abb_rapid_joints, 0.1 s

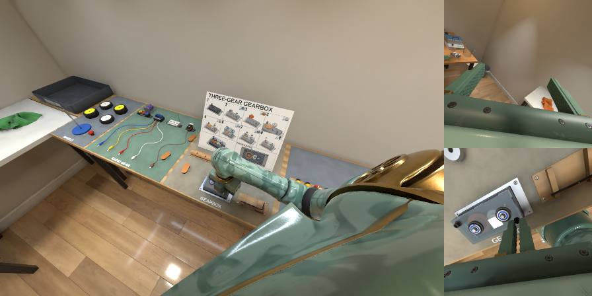R joints 12 25 -31 116 80 -138 -19, 334 -191 60, 0 1 -100, -93 -36 0, 7. L joints 67 24 43 139 109 121 -59, 222 634 610, 32 95 -7, 91 -28 29, 110. Torso joints 427. Base. Head -31 48. Camera 106 -41 640, 57 -34 -75, -52 -85 0
T_ROB_R: MoveAbsJ [11.7,25.2,-30.7,116.2,80.5,-138.2,-19.0], vmax, fine, tool0;
T_ROB_R: g_MoveTo 7.0;
T_ROB_L: MoveAbsJ [66.5,23.7,43.0,139.0,109.3,120.8,-59.2], vmax, fine, tool0;
T_ROB_L: g_MoveTo 110.0;
Set_torso [427.1];
Set_base [0.0,0.0,0.0];
Set_head [-31.3,48.5];

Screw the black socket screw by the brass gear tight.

T_ROB_R: MoveAbsJ [12.3,26.0,-31.5,116.1,81.0,-137.6,-24.3], vmax, fine, tool0;
T_ROB_R: g_MoveTo 22.0;
T_ROB_L: MoveAbsJ [66.5,23.7,43.0,139.0,109.3,120.7,-59.1], vmax, fine, tool0;
Set_base [0.1,0.0,0.0];
Set_head [-31.2,48.4];
